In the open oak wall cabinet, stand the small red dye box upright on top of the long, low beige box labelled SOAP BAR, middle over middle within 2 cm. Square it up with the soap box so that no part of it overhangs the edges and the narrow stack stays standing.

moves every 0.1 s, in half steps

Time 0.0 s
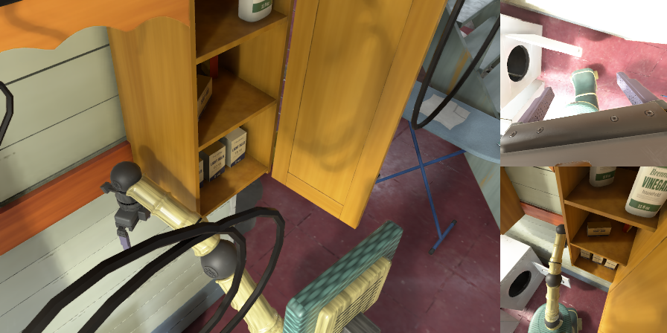C545 R438761435500600500529500596110e499740401

R500500500500500500480
R503498497
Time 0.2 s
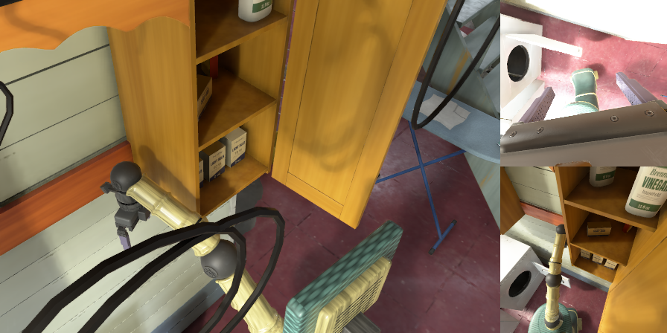C545 R438761435500600500529500596097e499740401

R508494490502502502500
R518486475503504507500
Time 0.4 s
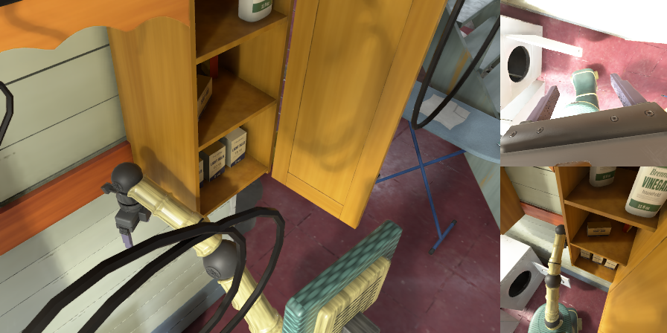C545 R439761434500600500529500596090e501738400

R527480459504506509500
R538470445503508513500
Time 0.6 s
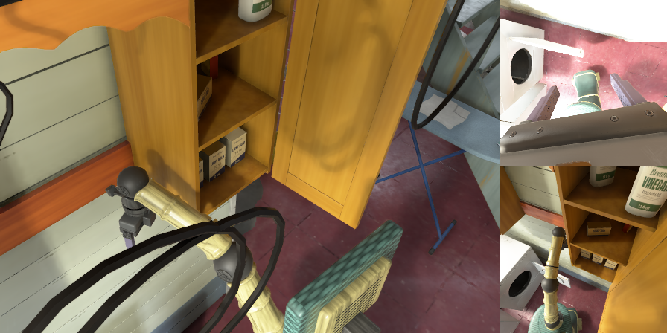C545 R443758428495600502532500595090e507734396

R548462437505512515500
R559454433506514518500
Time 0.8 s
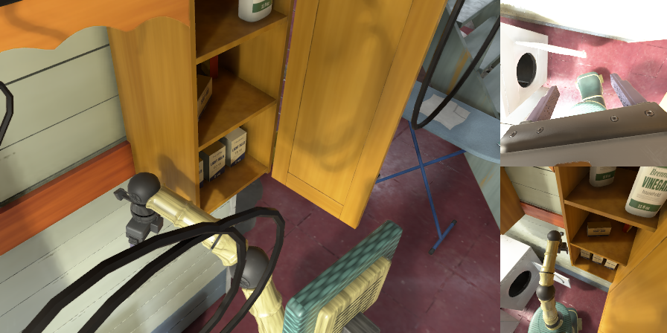C545 R448754421489599505537500593090e517728389

R565450434508514518500
R570444441508512518500
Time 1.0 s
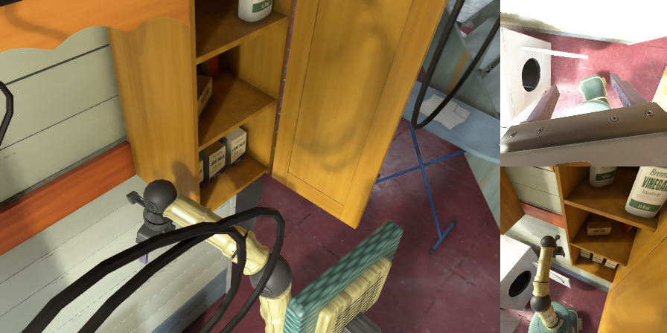C545 R454750415484598508541500591090e529724382

R574440452506512518500
R576436469507514516500
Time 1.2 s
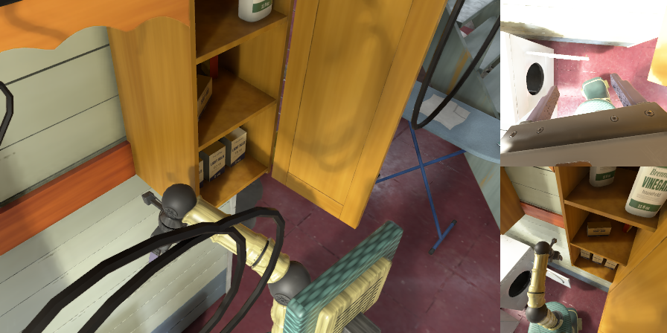C545 R464741409476596512546500589090e539723376

R579432486509514516500
R578432507511512517500
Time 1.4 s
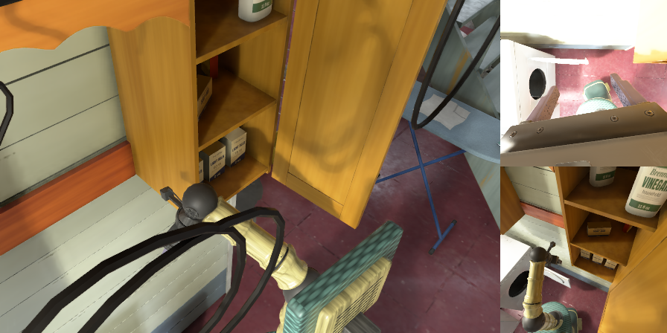C545 R472734408471594517550500586090e548722372

R577432525510512519500
R572434544512510519500
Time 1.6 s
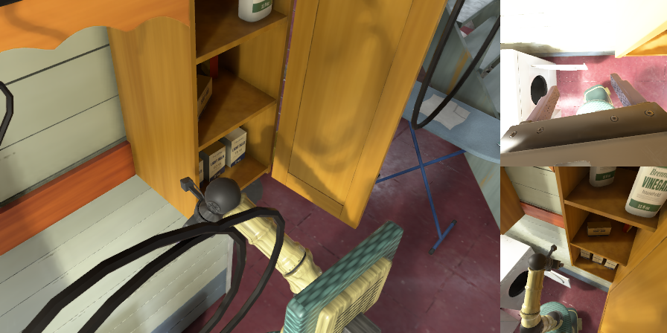C545 R481726412464591522554500584090e554723369

R567436559512510519500
R561440570514512519500
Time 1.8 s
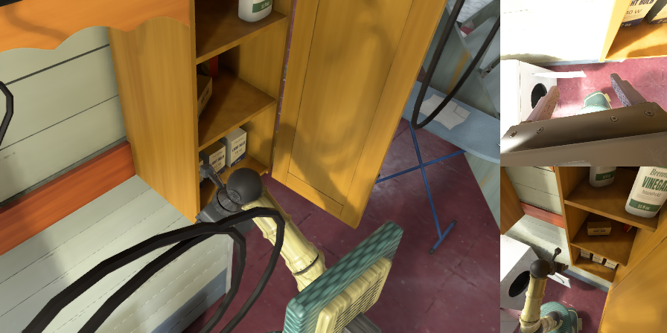C545 R488719419459587528557501582090e557723367

R556446580516512522500
R553450585519512525500
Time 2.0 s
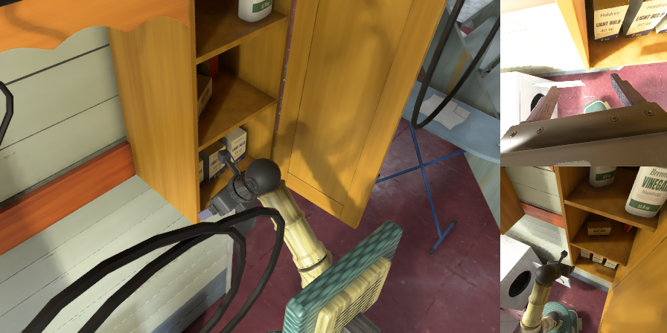C545 R493715426455583534560501580090e558723367

R549452586521514525500
R543456585521514525500
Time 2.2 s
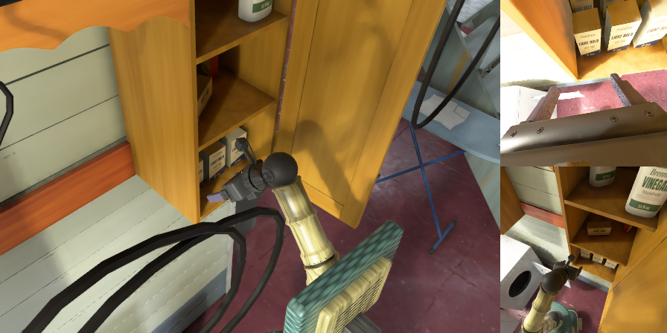C545 R500708437448573544565501576090e560723367

R538462582524514523500
R533468573522514523500
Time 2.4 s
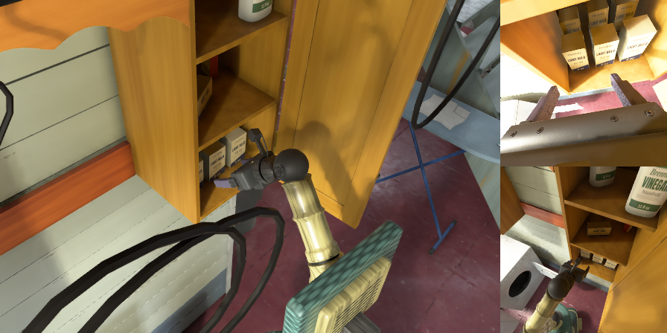C545 R504704446444564553569500573090e561724367

R530472560520512521500
R521480543517508516500
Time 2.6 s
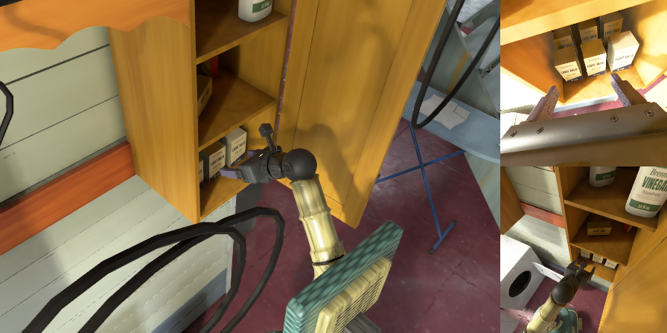C545 R507702452442556559572500570090e563724366

R513488527510506508500
R505494513505504505500
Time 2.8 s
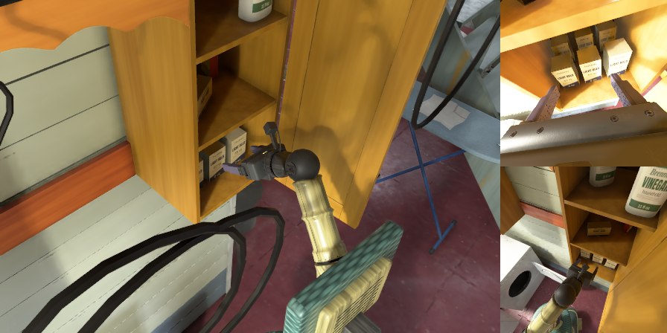C545 R508701455442552562573500569090e564724366

hold
hold
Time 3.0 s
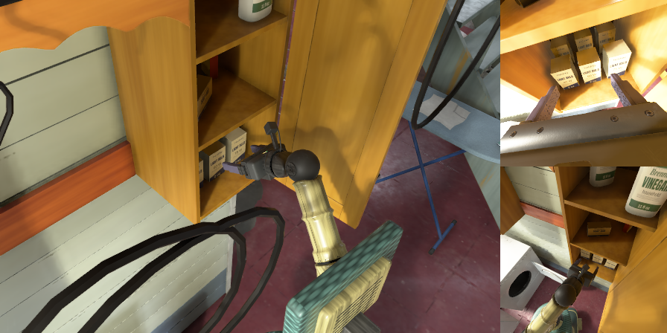C545 R508701455441552562573500568090e565724365

R500500500
R500498500
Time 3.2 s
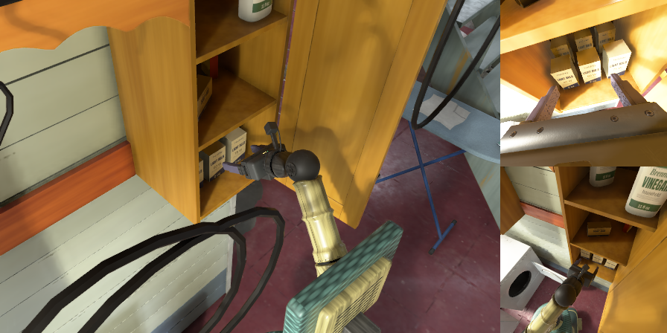C545 R508701455441552563573500568090e565724365

R500490500e497490497
R500478500e499478496
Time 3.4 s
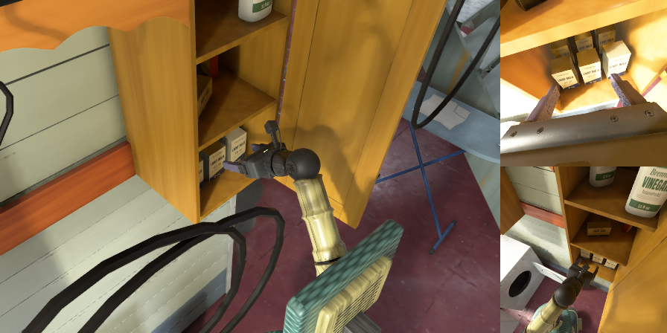C545 R508699455441552563573500568090e564723365

R500468500e500468498
R502462500e500462500
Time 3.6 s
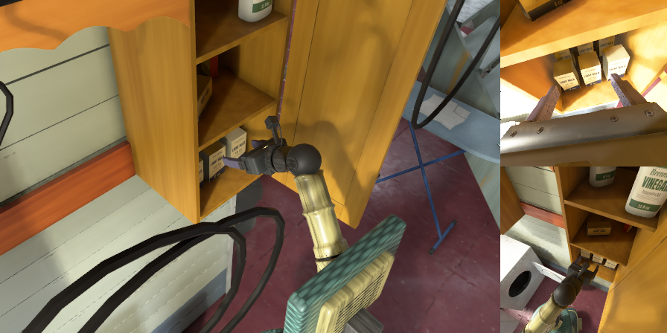C545 R508695455441552563573500568090e564720365

R500452500e497458503
R500448500e495456505
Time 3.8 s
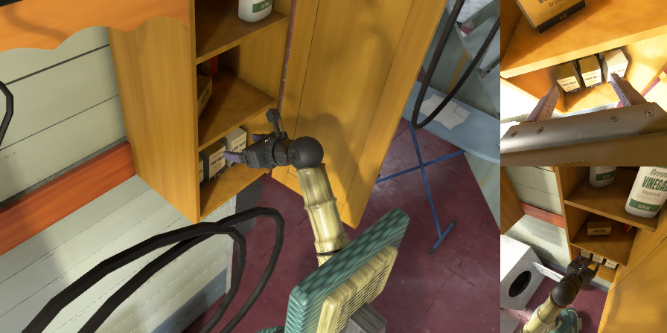C545 R508689455441552563573500568090e564715366

R500450500e495456503
R500456500e500458500
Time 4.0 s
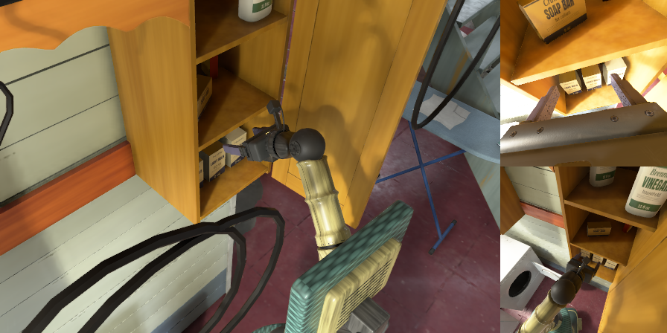C545 R508684455441552563573500568090e563710366

R500460500e502460498
R500458500e500460500
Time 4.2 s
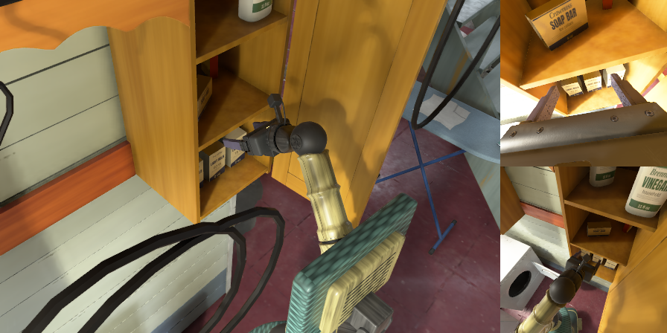C545 R508679455441552563573500568090e563706366

R500460500e500460498
R500460500e500460498
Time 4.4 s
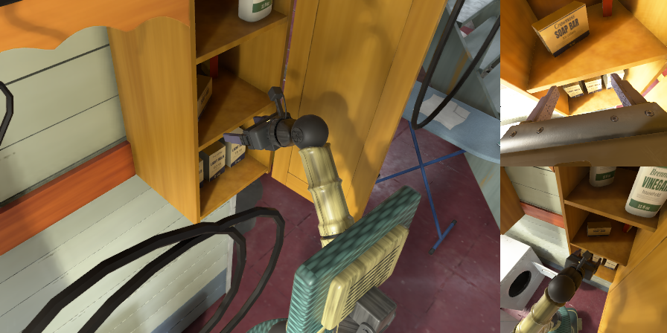C545 R508675455441552563573500568090e563701366

R500458500e500460500
R500460500e500460498
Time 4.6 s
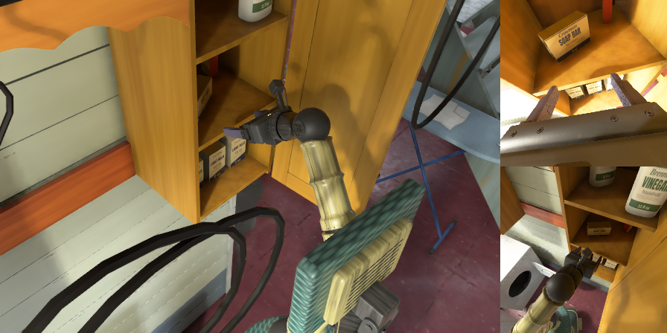C545 R508670455441552563573500568090e563697366

R500460502e500460498
R500458500e500460500
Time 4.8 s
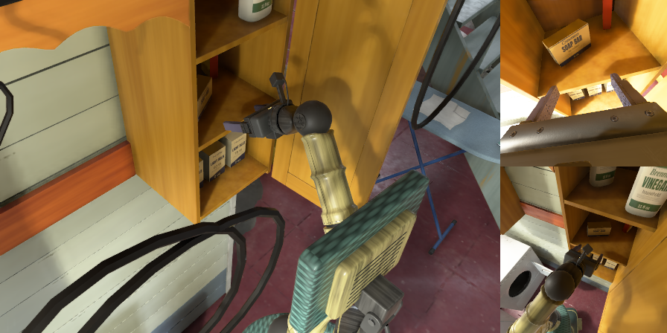C545 R508666455441552563573500568090e563692366

R500458500e500460500
R500460500e502460498
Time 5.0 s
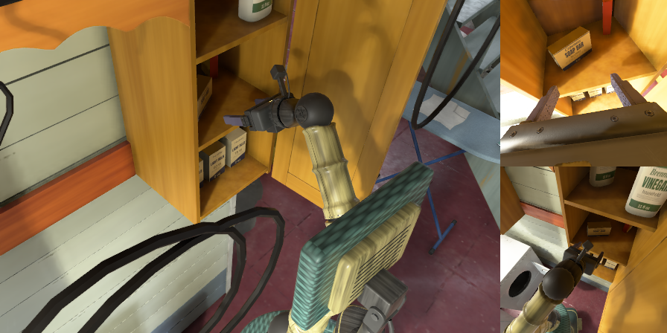C545 R508661455441552563573500568090e563687366

R500458500e502460498
R502458500e500458498
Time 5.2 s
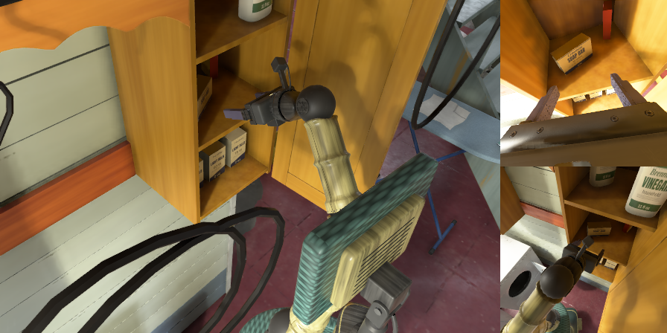C545 R508657455441552563573500568090e563683366

R502458500e500458498
R500458500e502458498
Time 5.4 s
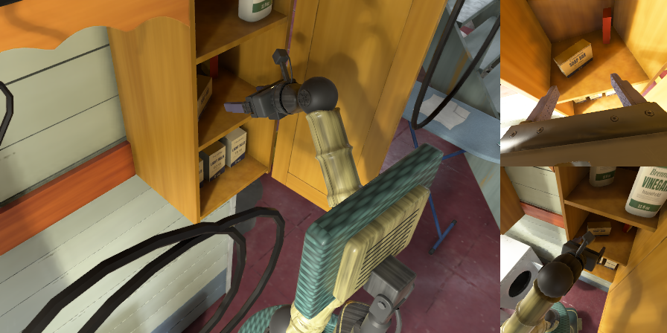C545 R508652455441552563573500568090e563678366

R500460500e503458497
R500468500e508460491
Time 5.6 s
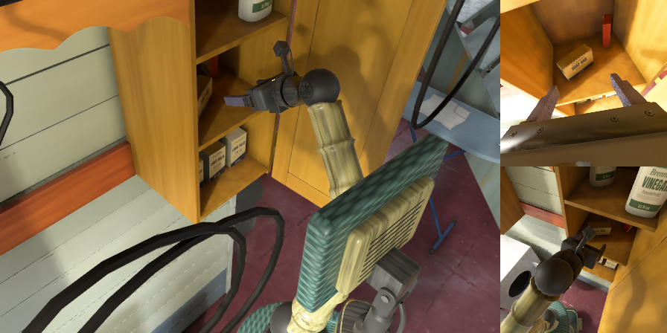C545 R508648455441552562573500568090e563673366

R500476500e508470493
R500486500e503484497
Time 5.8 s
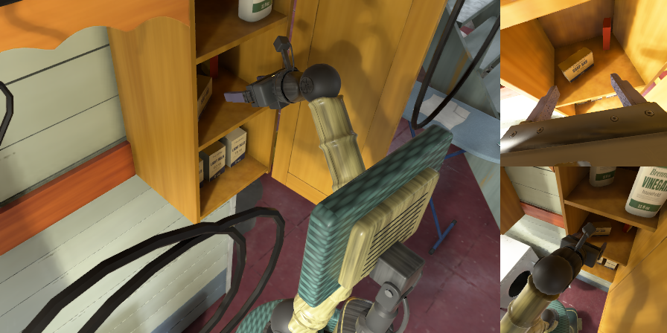C545 R508646455441552563573500568090e564670365

hold
hold
